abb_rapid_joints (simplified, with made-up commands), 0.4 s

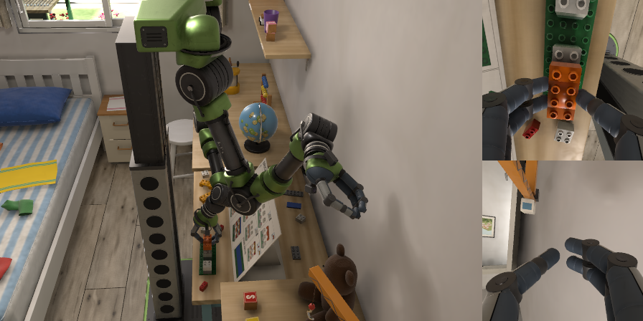R joints 35 17 137 -69 -86 -86, 384 -636 678, 41 -86 -30, 85 48 -20, 6, tips 0 -12 146, 12 11 147, -12 11 147. L joints -81 1 75 38 -85 73, 72 -143 68, 3 -1 -100, -100 4 -3, 25, tips 0 21 144, 12 -21 146, -12 -21 146. Torso joints 785. Base. Camera 73 -1266 1305, 9 79 -61, 100 -9 2
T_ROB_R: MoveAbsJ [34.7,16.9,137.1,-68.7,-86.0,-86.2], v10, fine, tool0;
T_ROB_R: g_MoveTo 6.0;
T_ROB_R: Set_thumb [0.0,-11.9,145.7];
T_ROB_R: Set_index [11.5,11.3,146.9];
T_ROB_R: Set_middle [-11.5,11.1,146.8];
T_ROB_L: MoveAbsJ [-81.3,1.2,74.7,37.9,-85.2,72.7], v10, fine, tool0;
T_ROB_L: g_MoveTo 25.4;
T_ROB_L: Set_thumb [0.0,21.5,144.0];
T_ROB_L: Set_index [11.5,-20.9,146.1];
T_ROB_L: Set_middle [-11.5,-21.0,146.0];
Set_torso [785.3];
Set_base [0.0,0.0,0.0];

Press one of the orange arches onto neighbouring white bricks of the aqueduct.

T_ROB_R: MoveAbsJ [34.7,17.1,137.0,-68.6,-86.0,-86.2], v10, fine, tool0;
T_ROB_R: g_MoveTo 5.9;
T_ROB_R: Set_thumb [0.0,-11.8,145.8];
T_ROB_R: Set_index [11.5,11.1,147.0];
T_ROB_R: Set_middle [-11.5,11.3,146.7];
T_ROB_L: MoveAbsJ [-81.2,1.6,72.8,37.9,-84.1,71.7], v20, fine, tool0;
T_ROB_L: g_MoveTo 10.5;
T_ROB_L: Set_thumb [0.0,-1.0,135.0];
T_ROB_L: Set_index [11.5,-1.0,139.0];
T_ROB_L: Set_middle [-11.5,-1.0,138.5];
